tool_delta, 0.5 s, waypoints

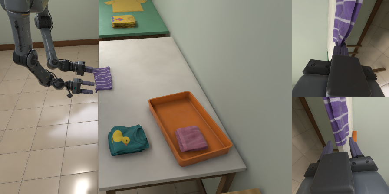R -354 926 1235, 95 26 15, 25 -97 4, 54. L -372 924 1447, 95 26 15, -26 96 -4, 6. Base. Camera 933, 0 63 78, 100 0 0

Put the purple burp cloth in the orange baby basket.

R496501496500500500470 L500500500500500500498 B500500500
